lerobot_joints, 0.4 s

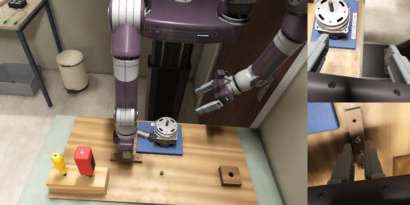R joints -2 60 47 56 0 16 92, 456 -177 70, 1 0 -100, 100 0 1, 20. L joints 13 47 40 107 86 42 -19, 289 88 200, -6 -70 -71, -100 9 0, 94. Torso joints 972. Base. Camera 867 -122 800, -68 4 -73, -2 100 7
{"right_j1.pos": -1.6, "right_j2.pos": 60.4, "right_j3.pos": 47.0, "right_j4.pos": 55.6, "right_j5.pos": 0.2, "right_j6.pos": 16.3, "right_j7.pos": 91.6, "right_grip.pos": 21, "left_j1.pos": 13.1, "left_j2.pos": 46.6, "left_j3.pos": 39.7, "left_j4.pos": 107.0, "left_j5.pos": 85.7, "left_j6.pos": 42.4, "left_j7.pos": -18.9, "left_grip.pos": 100, "t1.pos": 972.0, "forward.pos": 0.0, "left.pos": 0.0, "turn_left.pos": 0.0}

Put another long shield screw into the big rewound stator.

{"right_j1.pos": -1.6, "right_j2.pos": 64.0, "right_j3.pos": 46.4, "right_j4.pos": 53.3, "right_j5.pos": 0.6, "right_j6.pos": 14.9, "right_j7.pos": 91.2, "right_grip.pos": 21, "left_j1.pos": 13.1, "left_j2.pos": 46.6, "left_j3.pos": 39.7, "left_j4.pos": 107.0, "left_j5.pos": 85.6, "left_j6.pos": 42.4, "left_j7.pos": -19.0, "left_grip.pos": 100, "t1.pos": 972.0, "forward.pos": 0.1, "left.pos": 0.1, "turn_left.pos": 0.0}
